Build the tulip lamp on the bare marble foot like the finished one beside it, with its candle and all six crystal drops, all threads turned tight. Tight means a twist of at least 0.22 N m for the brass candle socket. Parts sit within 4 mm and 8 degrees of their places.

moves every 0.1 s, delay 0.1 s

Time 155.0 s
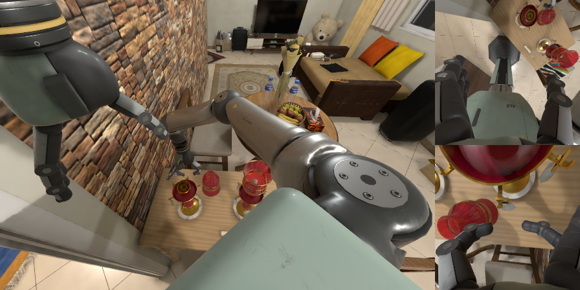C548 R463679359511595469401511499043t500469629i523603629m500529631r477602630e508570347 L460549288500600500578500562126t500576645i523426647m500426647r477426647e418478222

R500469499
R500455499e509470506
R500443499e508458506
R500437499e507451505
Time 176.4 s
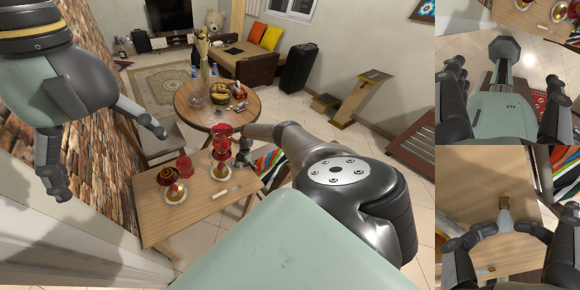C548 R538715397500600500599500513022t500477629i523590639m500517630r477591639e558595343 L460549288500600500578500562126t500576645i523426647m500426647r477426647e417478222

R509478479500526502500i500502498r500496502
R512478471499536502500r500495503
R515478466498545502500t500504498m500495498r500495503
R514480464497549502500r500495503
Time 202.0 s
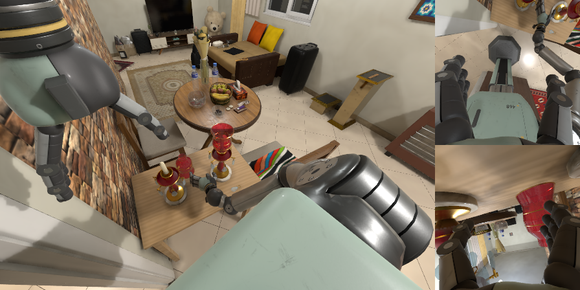C548 R477700372466551579406482471114t500433645i523565647m500565646r477565646e565621320 L460549288500600500578500562126t500576645i523426647m500426647r477426647e418478222

R481500510503485497500
R479499509503485497500
R479497509503486498500
R479497510504487499500
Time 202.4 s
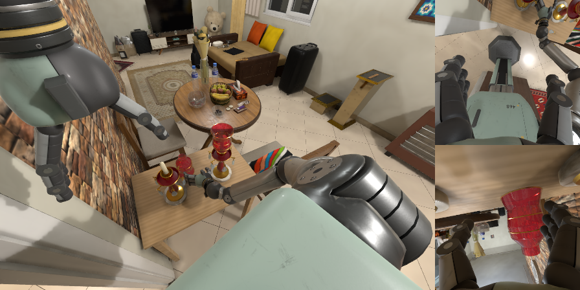C548 R468700377451550572414488450115t500433645i523565647m500565646r477565646e563618324 L460549288500600500578500562126t500576645i523426647m500426647r477426647e418478223

R479496511505488499500
R479495511506490500500e485497508
R480494513507492501500
R480494514507494501500
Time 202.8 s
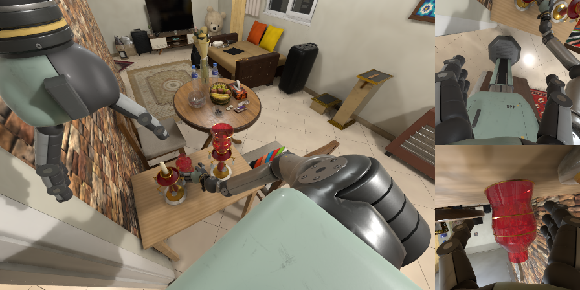C548 R458699382440544567424494436115t500433645i523565647m500565646r477565646e559616327 L460549288500600500578500562126t500576645i523426647m500426647r477426647e417478222

R482495514507497502500
R484495513507498502500
R488496509505499502500
R493497505503500501500
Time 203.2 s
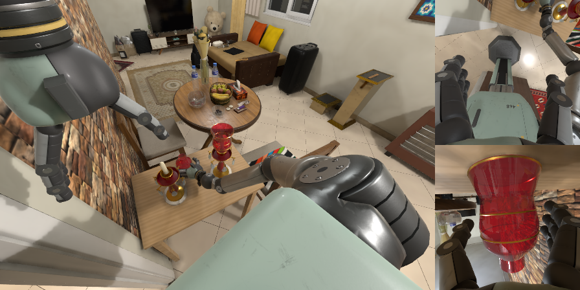C548 R451697388436536568427499431115t500433645i523565647m500565646r477565646e551618327 L460549288500600500578500562126t500576645i523426647m500426647r477426647e418478222

R498498502
hold
R500499499
hold
Rt500502500i500499500m500498500r500498500
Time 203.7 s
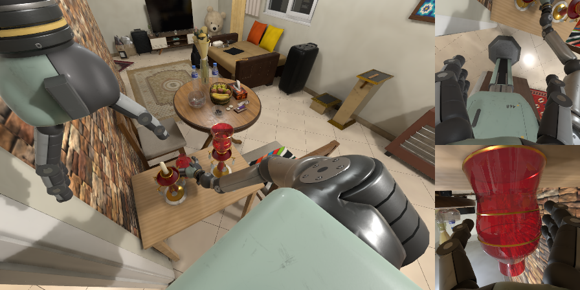C548 R450697390436534568427500432115t500433645i523565647m500565646r477565646e548619327 L460549288500600500578500562126t500576645i523426647m500426647r477426647e418478222

R501498497t500506500i500496500m500494500r500494500
R502498495t500509500i500492500m500491500r500491500
R502499495t500510500i500490500m500490500r500490500
Rt500508500i500490500m500489500r500489500
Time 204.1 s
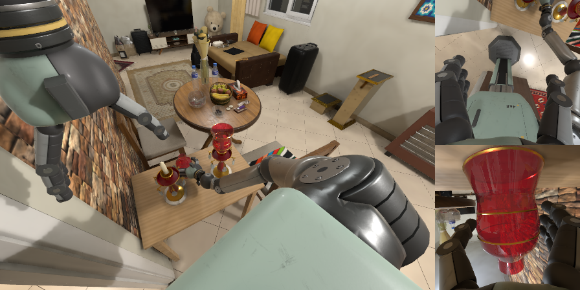C548 R450696388436534568427500432101t500440645i523559647m500558646r477558646e549619326 L460549288500600500578500562126t500576645i523426647m500426647r477426647e418478222

Rt500506500i500496500m500495500r500494500
Rt500494500i500496500m500501500r500496500
Ri500496499
Rt500498500i500501500m500498501r500499501
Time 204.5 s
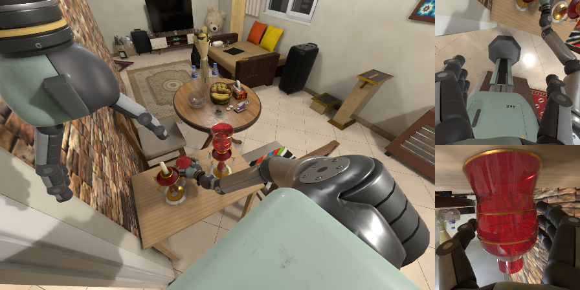C548 R451696388436534568427500432097t500441645i523552647m500556646r477551646e549619326 L460549288500600500578500562126t500576645i523426647m500426647r477426647e418478222

Rt500516501i500495501m500491501r500492501
Rt500532499i500488501m500483501r500485500
Rt500541495i500481499m500478499r500480498
R500498499t500538495m500477499r500479498
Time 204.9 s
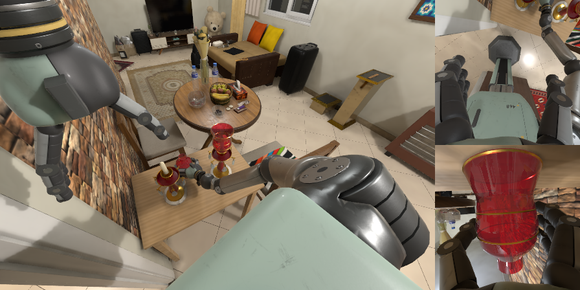C548 R451696388436534568427500432091t500445646i523549647m500554647r477549647e549619326 L460549288500600500578500562126t500576645i523426647m500426647r477426647e418478222

R500494499t500538495i500481499m500475499r500477498
R500490500501501501500t500536495i500482499m500476499r500478498
R502484505501504502500t500532496i500484499m500478499r500480498
R505481511501508504500t500528498i500486500m500480500r500482499
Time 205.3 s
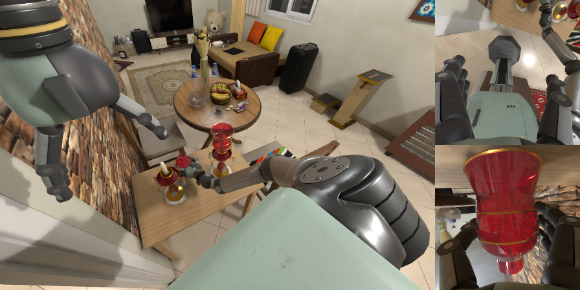C548 R451694389436534569426500433091t500445645i523549647m500554647r477549647e550618327 L460549288500600500578500562126t500576645i523426647m500426647r477426647e418478222

R507477518500514507500t500525499i500488500m500482500r500484499
R508476519499517509500t500522500i500491500m500485500r500487500
R508467517497514511500t500519500i500492500m500486500r500488500
R507459511494509513500t500518501i500493500m500487500r500489500e515488509
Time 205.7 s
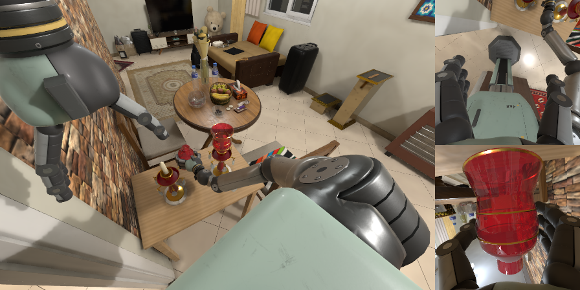C548 R454684397448528581415490449091t500444645i523549647m500553647r477548647e551619326 L460549288500600500578500562126t500576645i523426647m500426647r477426647e418478222

R505452504492504516500t500517501m500488500e525482513
R503451497490500519500e530481511
R502453492489497522500e532481508
R500455489487496524500t500519500i500494500e529482505
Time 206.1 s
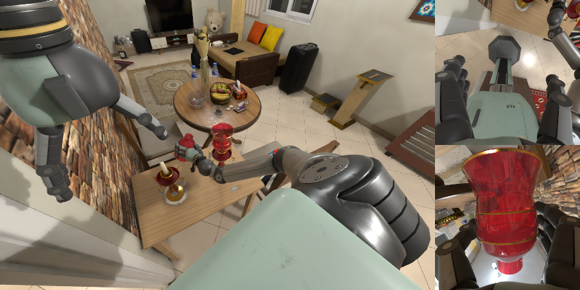C548 R456665398445526579419461456092t500443645i523549647m500553647r477548647e561612331 L460549288500600500578500562126t500576645i523426647m500426647r477426647e418478222

R498459487485496526500e525485503
R496461485483497529500e521488501
R495464483481496530500e517491499
R495465483480496531500e515493497
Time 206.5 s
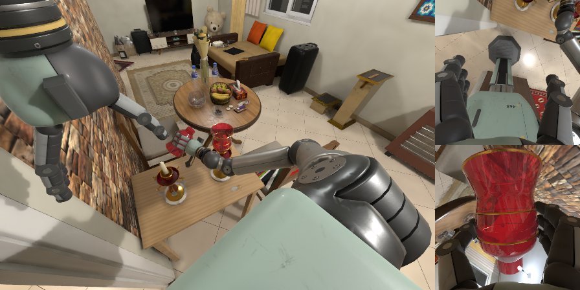C548 R455647392431519570445423467092t500443645i523549647m500553647r477548647e573605332 L460549288500600500578500562126t500576645i523426647m500426647r477426647e417478222

R495467482477495531500e513494497
R494469480475494531500e511495497
R494470479474492531500e510495498
R494472478473491530500
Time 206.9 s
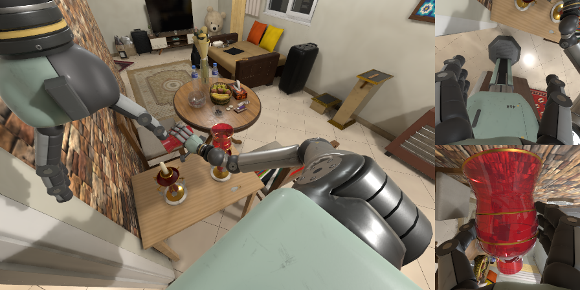C548 R452634384420506559489401496092t500443645i523549647m500553647r477548647e579602331 L460549288500600500578500562126t500576645i523426647m500426647r477426647e417478222

R494474478471489529500
R493475476470488528500
R492478475470486526500
R492481473469485525500e500504497
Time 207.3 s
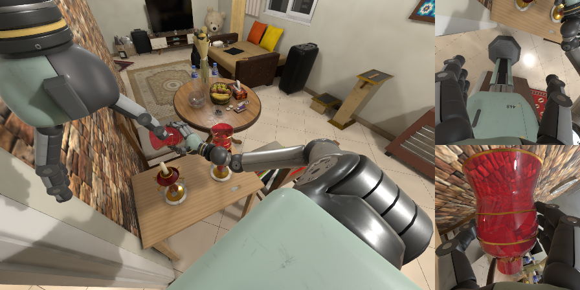C548 R449623374411492544527412540092t500443645i523549647m500553647r477548647e583602329 L460549288500600500578500562126t500576645i523426647m500426647r477426647e417478222

R492484473468484523500
R491487473468484521500
R491490473470484519500
R491493475473485516500
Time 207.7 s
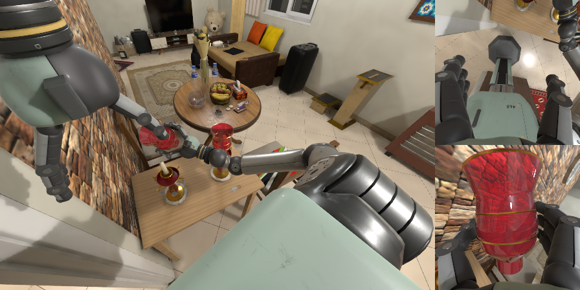C548 R445616362407479528535453581092t500443645i523549647m500553647r477548647e582604327 L460549288500600500578500562126t500576645i523426647m500426647r477426647e417478222

R492496478477486513500
R494497482481488510500
R495498485485490508500e493507497
R496499488488492506500e494506498
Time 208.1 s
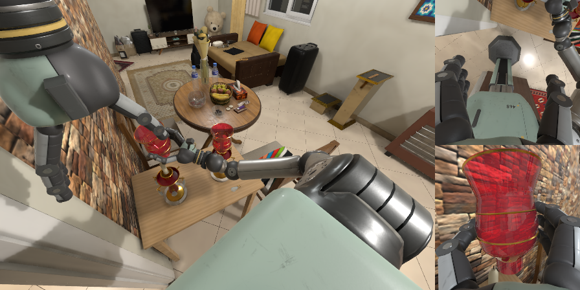C548 R442615354407469518523488597092t500444645i523549647m500553647r477548647e580610324 L460549288500600500578500562126t500576645i523426647m500426647r477426647e417478222

R497499491492495504500e496505498
R498499494495497502500
R499498496
hold
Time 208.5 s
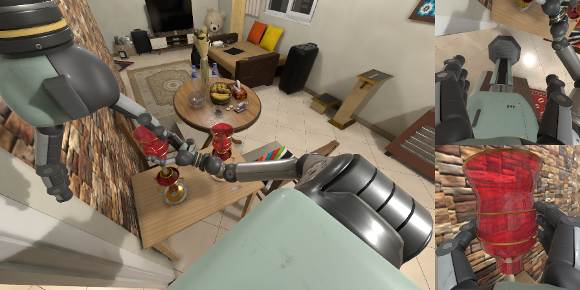C548 R441615351407466515516500599092t500444645i523549647m500553647r477548647e578612323 L460549288500600500578500562126t500576645i523426647m500426647r477426647e417478222

R500499498500500500500
hold
R500500499
R500504498501500501500
R500510497
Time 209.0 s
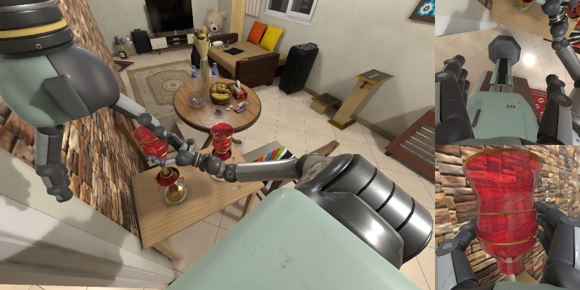C548 R441615351407466515516500599092t500444645i523549647m500553647r477548647e578612323 L460549288500600500578500562126t500576645i523426647m500426647r477426647e417478222

R499520497500500501500
R499529498500500502500
R500534497
R500534498
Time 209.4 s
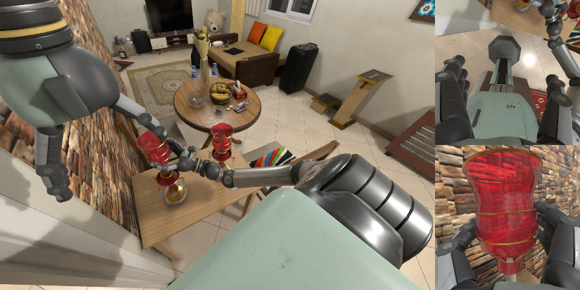C548 R441626351408463514515500599092t500444645i523549647m500553647r477548647e575616320 L460549288500600500578500562126t500576645i523426647m500426647r477426647e417478222

R500530498
R500523498
R500515498e492504498
R499508499
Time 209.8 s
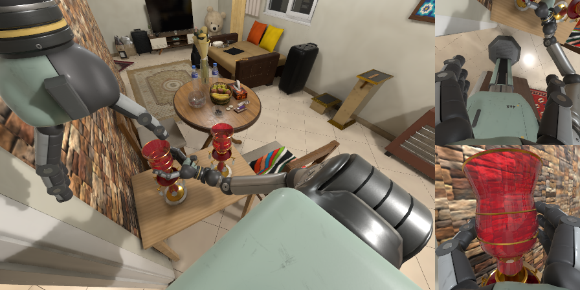C548 R441638350408463514515500599092t500444645i523549647m500553647r477548647e570622315 L460549288500600500578500562126t500576645i523426647m500426647r477426647e418478222

hold
hold
R500498498
hold
hold
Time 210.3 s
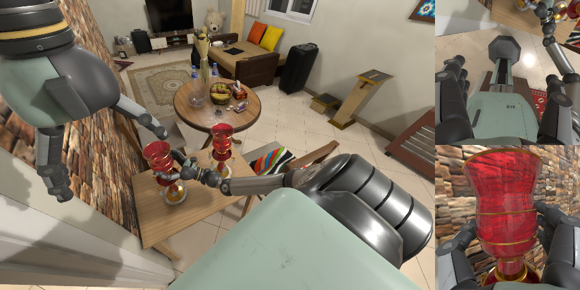C548 R441640350408463514515500599092t500444645i523549647m500553647r477548647e569623315 L460549288500600500578500562126t500576645i523426647m500426647r477426647e417478223

hold
R500500499
R501502500
R501503499500500501500
R500503499
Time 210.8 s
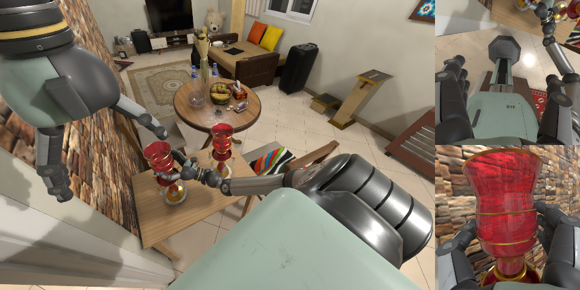C548 R442640351408463514515500599092t500444645i523549647m500553647r477548647e569623315 L460549288500600500578500562126t500576645i523426647m500426647r477426647e417478223

R500503499
R500503499
R500503498
R500503498
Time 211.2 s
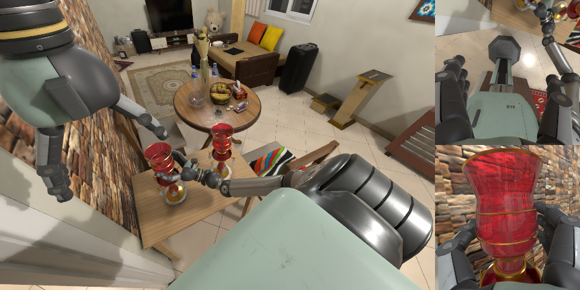C548 R442642351408463514515500599092t500444645i523549647m500553647r477548647e568624314 L460549288500600500578500562126t500576645i523426647m500426647r477426647e417478223

R500503499
R500503499
R500503498
R500504498
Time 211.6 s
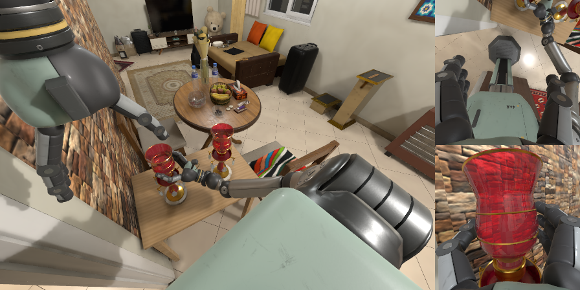C548 R442644351408463514515500599092t500444645i523549647m500553647r477548647e567625313 L460549288500600500578500562126t500576645i523426647m500426647r477426647e417478223

hold
R500500499
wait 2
Rt500516501i500497500m500490501r500495500
Rt500507503i500507500m500498502r500510501
